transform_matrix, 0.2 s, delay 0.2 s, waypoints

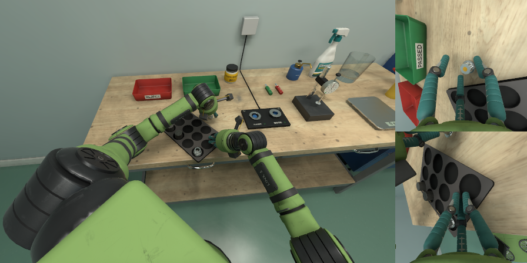R 471 265 920, 18 70 -70, 77 -54 -35, 8. L 593 364 936, 54 19 -82, -8 -96 -28, 55. Camera 109 48 1467, 50 41 -76, 63 -78 0
right matrix: 0.619 0.766 0.176 0.471 0.471 -0.541 0.697 0.265 0.629 -0.348 -0.695 0.920; gripper: 0.008
left matrix: 0.836 -0.085 0.542 0.593 -0.222 -0.956 0.194 0.364 0.501 -0.282 -0.818 0.936; gripper: 0.055

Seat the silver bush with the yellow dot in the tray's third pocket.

right matrix: 0.631 0.758 0.167 0.471 0.475 -0.548 0.689 0.264 0.613 -0.355 -0.706 0.913; gripper: 0.005
left matrix: 0.836 -0.085 0.542 0.594 -0.222 -0.956 0.193 0.364 0.501 -0.282 -0.818 0.933
